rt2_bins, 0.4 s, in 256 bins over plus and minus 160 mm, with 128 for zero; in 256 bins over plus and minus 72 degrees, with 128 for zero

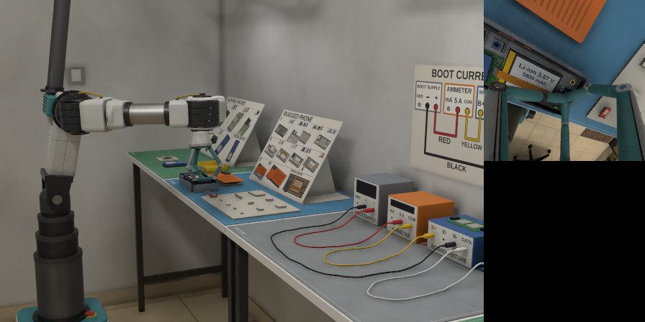R 500 -114 12, 0 -17 -99, -1 -99 17, 0, tips 0 -1 164, 4 4 165, -4 4 165. Base. Camera -232 -2102 518, 40 90 -19, 91 -41 0

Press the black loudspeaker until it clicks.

0 128 128 152 128 128 128 210 128 128 128 128 128 128 128 128 128 128 128 128
